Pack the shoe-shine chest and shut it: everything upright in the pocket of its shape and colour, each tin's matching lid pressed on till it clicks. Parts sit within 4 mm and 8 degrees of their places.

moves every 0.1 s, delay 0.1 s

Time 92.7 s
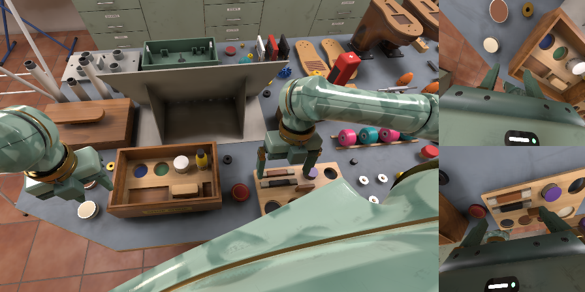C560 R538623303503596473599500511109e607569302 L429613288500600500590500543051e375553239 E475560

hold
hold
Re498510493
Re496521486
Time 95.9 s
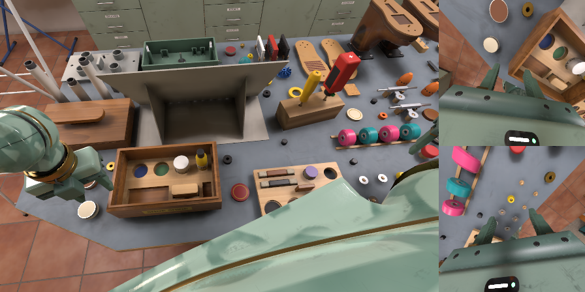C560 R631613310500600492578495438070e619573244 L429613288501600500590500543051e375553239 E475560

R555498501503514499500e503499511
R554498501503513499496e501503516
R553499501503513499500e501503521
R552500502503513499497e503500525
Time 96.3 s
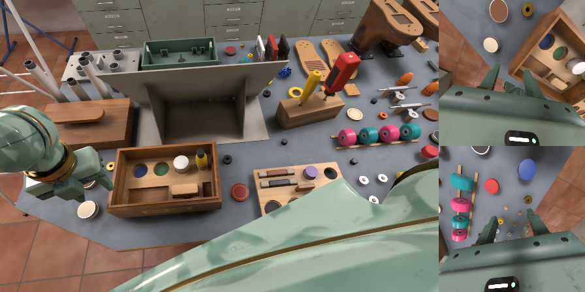C560 R655612311499600497564498423062e620572251 L429613288500600500590500543051e375553239 E475560

R545502501502511499500e503498525
R535504500502509499500
R521510500501506499500
R509515499
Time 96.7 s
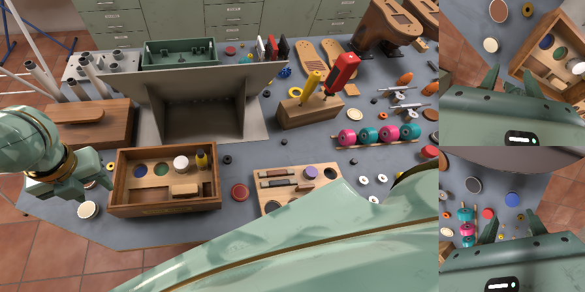C560 R671613312499600500553500415059e621571260 L429613288500600500590500543051e375553239 E475560

R502512500
hold
hold
R500500499
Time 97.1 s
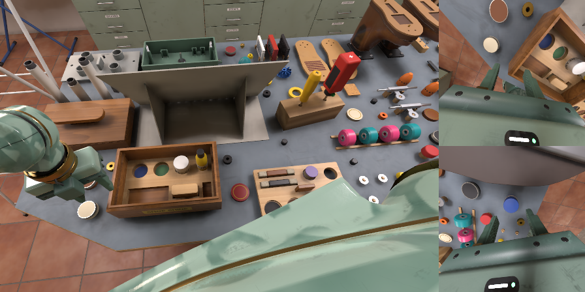C560 R671616312500600500553500415059e621572261 L429613288500600500590500543051e375553239 E475560

hold
hold
R499505500501501500500
R497511500
R498517500
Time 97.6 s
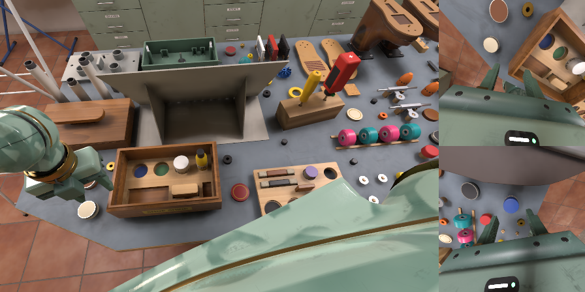C560 R671619312500600500552500415059e620573260 L429613288500600500590500543051e375553239 E475560

R499522499
R500525500
R500524500
R499519500
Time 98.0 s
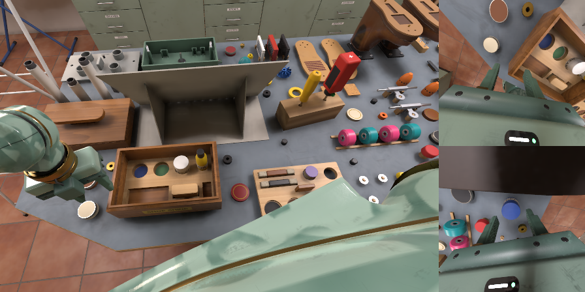C560 R671629312500600500552500415059e618576262 L429613288500600500590500543051e375553239 E475560

R499513499
R500507499
hold
hold
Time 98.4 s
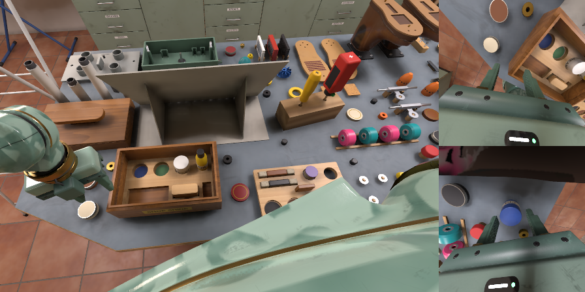C560 R671633312500600500552500415059e617578262 L429613288500600500590500543051e375553239 E475560

R500499500500500500478
hold
hold
hold
R500499500500500500494
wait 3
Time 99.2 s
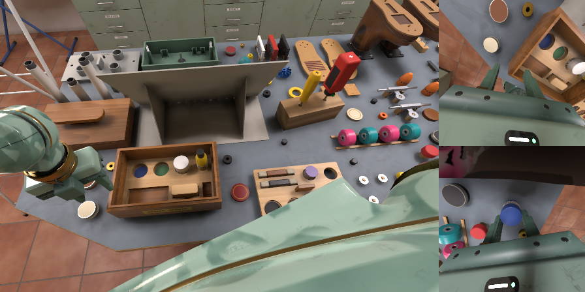C560 R671633312500600500552500415041e617577262 L429613288500600500590500543051e375553239 E475560

Re496506504
Re493510508
Re492509509
R500494500 L496500496
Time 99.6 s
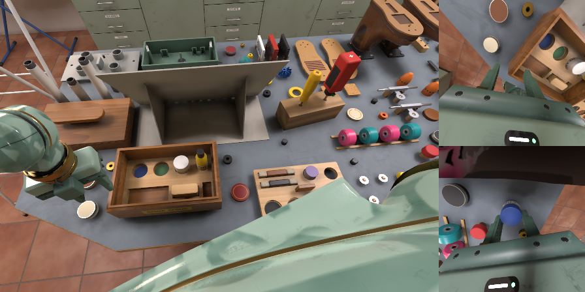C560 R671632312500600500552500415041e615580265 L429613288500600500590500543051e375553239 E475560

R500487500 L492501490
R500474499 L483503481
R500463499e508490495 L475504473
R497457500500499500500 L469505466
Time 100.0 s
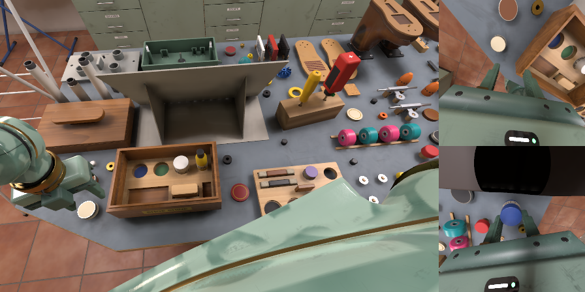C560 R671622312500600501552500415041e617578264 L422614280500600500590500543051e371552228 E475560

R493457500500498500500 L465506463
R480466502500495500500e507489484 L466506464
R465478505500492500500e505492477 L469505467500500500500
R454489506500489501500e501497476 L477504475
